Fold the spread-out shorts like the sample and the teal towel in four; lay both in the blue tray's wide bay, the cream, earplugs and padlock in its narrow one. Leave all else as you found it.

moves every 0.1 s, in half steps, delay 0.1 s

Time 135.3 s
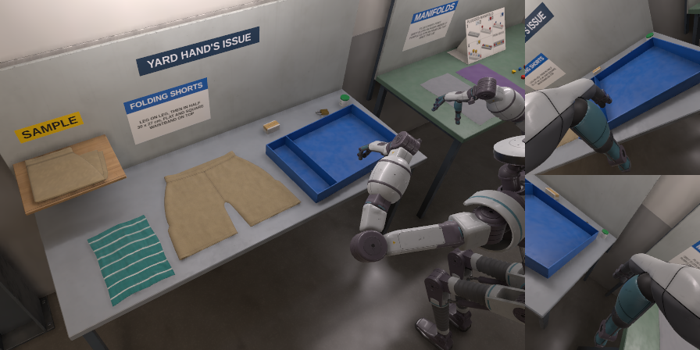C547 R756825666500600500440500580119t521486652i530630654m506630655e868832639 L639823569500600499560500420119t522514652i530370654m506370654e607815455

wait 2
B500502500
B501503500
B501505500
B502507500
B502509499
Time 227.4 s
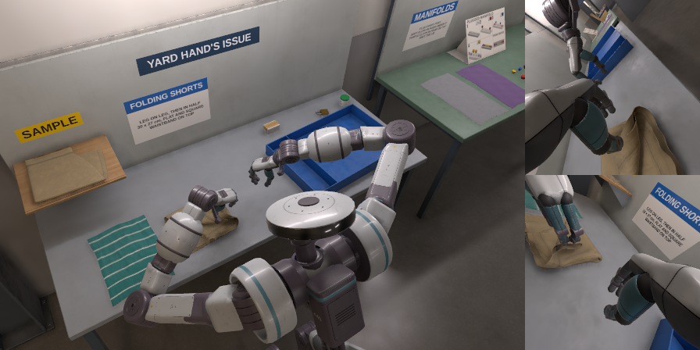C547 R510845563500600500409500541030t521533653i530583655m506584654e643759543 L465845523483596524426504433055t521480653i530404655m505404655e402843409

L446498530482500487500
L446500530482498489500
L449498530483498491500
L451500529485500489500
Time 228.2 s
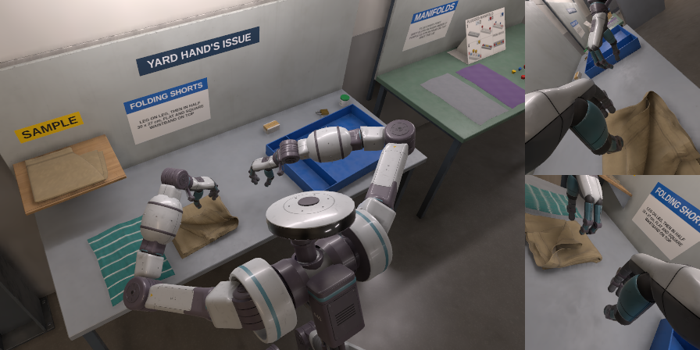C547 R510845563500600500409500541030t521533653i530583655m506584654e643759543 L446845533499600501427500432055t521480653i530404655m505404655e402837420

L500500500
hold
hold
L506502503498502504500t501500500
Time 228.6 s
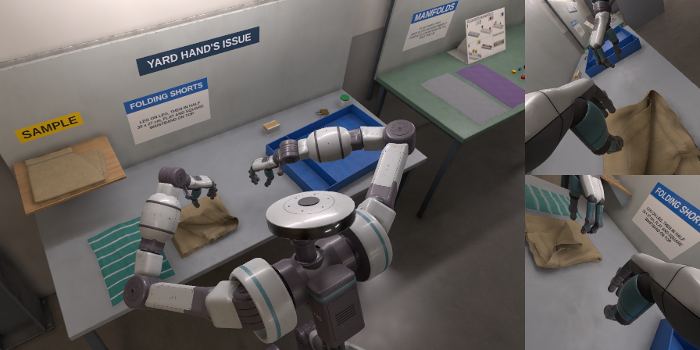C547 R510845563500600500409500541030t521533653i530583655m506584654e643759543 L445845534500600500427500432055t521480653i530404655m505404655e402836420

L512502508495504507500t501499500i500501500m500501500
L516502512494508511500
L516504512492508512500t500498500
L518506511492510512500t500496500i500502500m500501500
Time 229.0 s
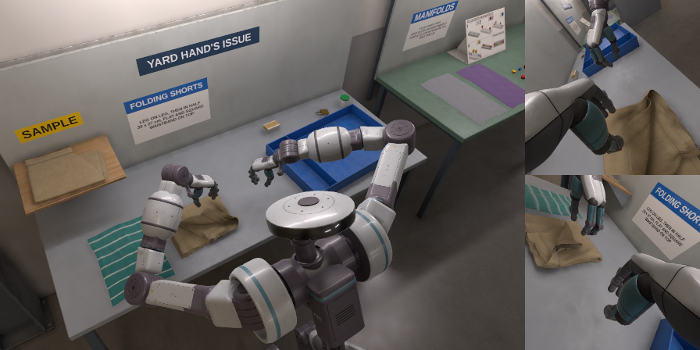C547 R510845563500600500409500541030t521533653i530583655m506584654e643759543 L446845535496600497425495434054t521480653i530405655m505405655e402835424

L519508509490510512500t500499500i500501500m500502500
L518510511491512514500t500498500i500502500
L517514509489512515500t500493499i500505499m500503499
L514518506489512515500t500499500i500501500m500501500
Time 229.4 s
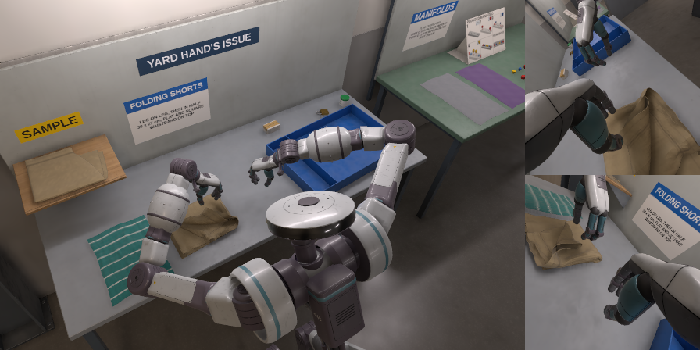C547 R510845563500600500409500541030t521533653i530583655m506584654e643759543 L450847537487599492421485440050t522477653i530406655m505407655e404832431

L514520506489512515500t500495500i500503500m500502500
L511524503489512515500t500502501i500499501
L511524503489514515500t500501500i500501500
L510526502491512514500
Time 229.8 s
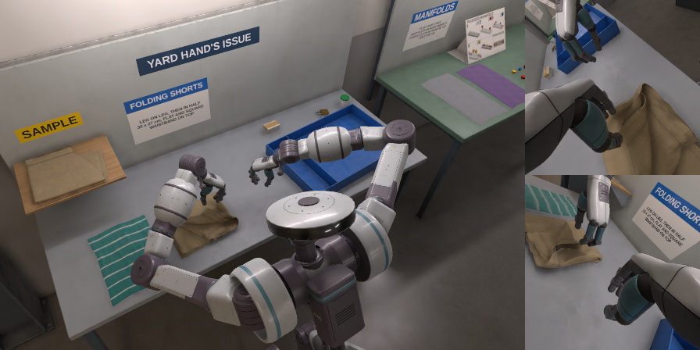C547 R510845563500600500409500541030t521533653i530583655m506584654e643759543 L451851538476596486419472449043t522473653i530409654m505409654e407830438

L504526502492510512500
L501532499494506508500
L502540496
L499542496
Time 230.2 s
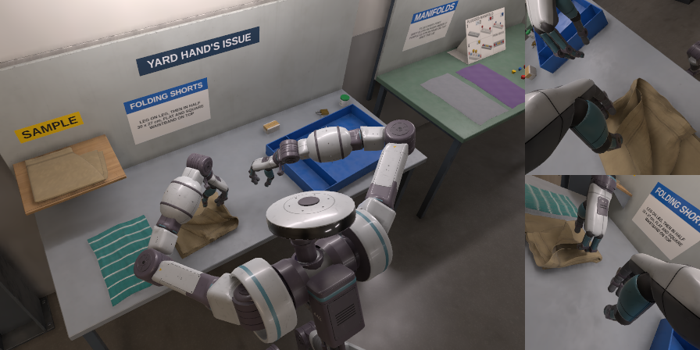C547 R510845563500600500409500541030t521533653i530583655m506584654e643759543 L452856538467593483418463456045t521475653i530410654m505409654e409829442

L496540496t500499500i500501500m500502500
L496526496m500501500e495506486
L496512496501500499500t500492499i500505499m500503499
L496498496t500498500i500502500m500502500
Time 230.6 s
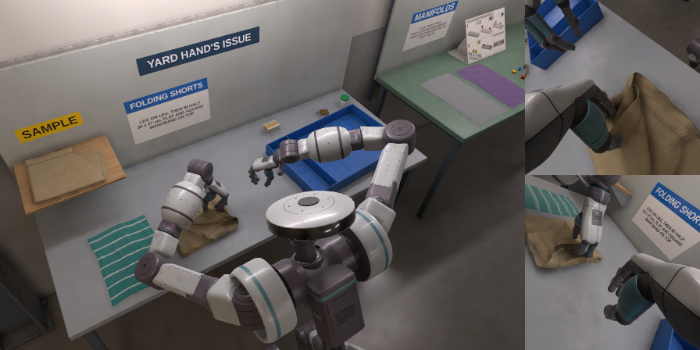C547 R510845563500600500409500541030t521533653i530583655m506584654e643759543 L452864537467593482418462457044t522475653i530410654m506410654e409832439

L496500496501500499500t500497500i500503500m500505500
L496500496t500498501i500502501
L494502497501500499500i500503500m500505500
L494500497t500497500i500504500m500504500
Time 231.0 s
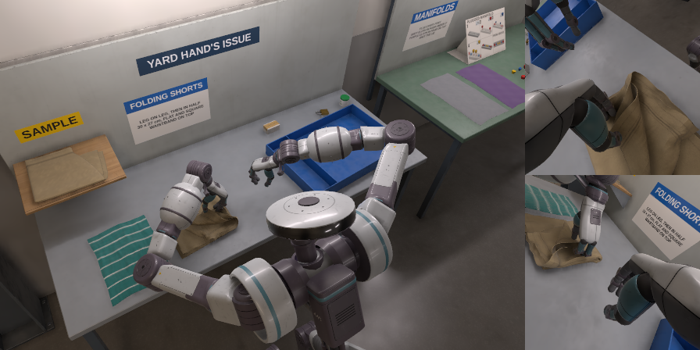C547 R510845563500600500409500541030t521533653i530583655m506584654e643759543 L451864536467593483418463457036t522470653i530414654m506415654e408832438

L494500497t500496500i500505500m500504500
L497500497501500499500t500495500m500503500
L497502497i500504500m500504500
L496502496t500496500i500504500
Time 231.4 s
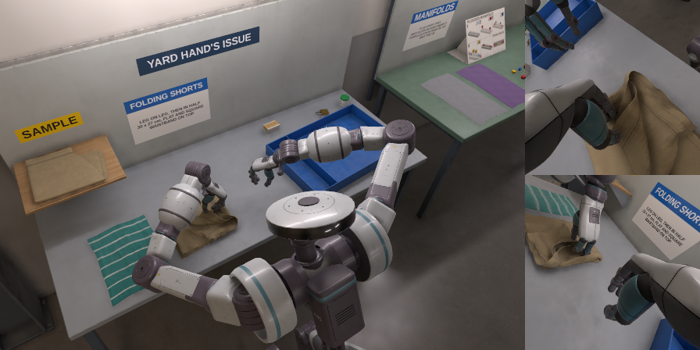C547 R510845563500600500409500541030t521533653i530583655m506584654e643759543 L450864536468593484418464456026t522466653i530419655m506419654e407832436

L494500497499500499500t500496499i500503499m500501500
L494500497500500497500t501486496i500509497m500504498
L494500497t502478493i500514495m501507497
L496502496t502478492i500514495m501508497
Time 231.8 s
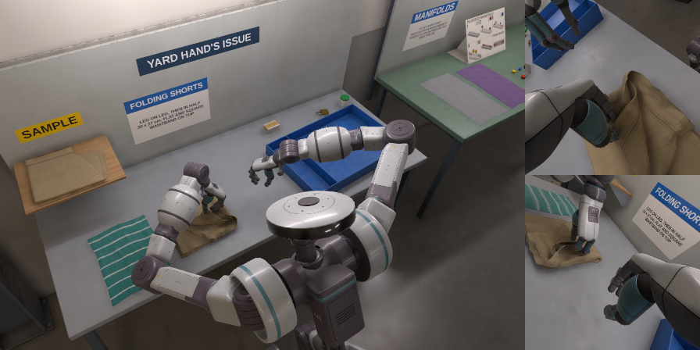C547 R510845563500600500409500541030t521533653i530583655m506584654e643759543 L450864535469594484417465456016t522459652i530424653m506422654e407832435

L496502496t501486495i500509497
L494502497501500499500
L494500497i499509497m500502500
L493500495t502490497i499510497m500502500
